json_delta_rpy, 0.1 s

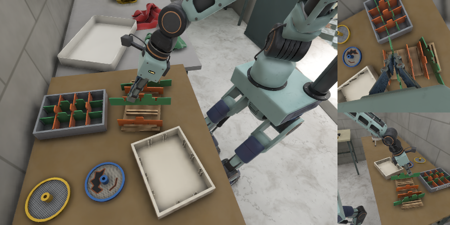R 536 -100 116, 42 -18 -89, -40 -92 -1, 3. Camera 627 326 569, -29 -54 -79, -90 44 3

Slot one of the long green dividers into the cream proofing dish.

{"arm": {"position": {"x": 0.2, "y": 7.3, "z": 1.7}, "rotation": {"roll": 0.1, "pitch": 0.3, "yaw": 3.8}, "grip": 0.00}}
